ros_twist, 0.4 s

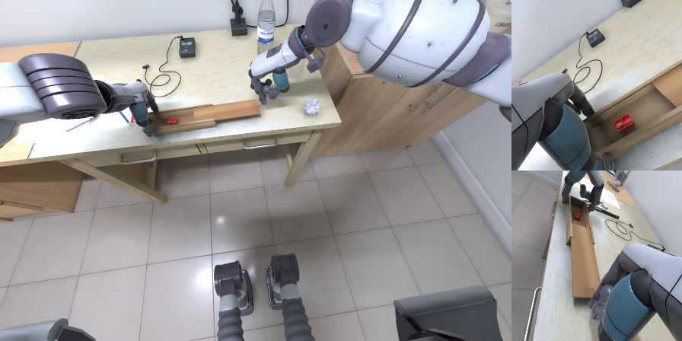R 659 -99 53, -1 0 -100, 43 90 0, 0, tips 30 54 100, 26 60 154, 8 54 93. L 641 258 30, 1 0 -100, -100 -4 -1, 42, tips 21 -14 153, 21 -100 155, 8 -54 91. Camera 235 -8 460, 40 -6 -91, -14 -99 0

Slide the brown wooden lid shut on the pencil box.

right_twist: {linear: {x: 0.000, y: 0.000, z: -0.029}, angular: {x: 0.00, y: 0.00, z: 0.00}}
right_gripper: {position: 0.000}
right_thumb: {thumb_x: 0.000, thumb_y: 0.000, thumb_z: 0.000}
right_index: {index_x: 0.000, index_y: 0.000, index_z: 0.000}
right_middle: {middle_x: 0.000, middle_y: 0.000, middle_z: 0.000}
left_twist: {linear: {x: 0.000, y: 0.000, z: 0.000}, angular: {x: 0.00, y: 0.00, z: 0.00}}
left_gripper: {position: 0.026}
left_thumb: {thumb_x: 0.000, thumb_y: -0.024, thumb_z: -0.007}
left_index: {index_x: 0.002, index_y: 0.020, index_z: -0.007}
left_middle: {middle_x: 0.000, middle_y: -0.001, middle_z: -0.011}
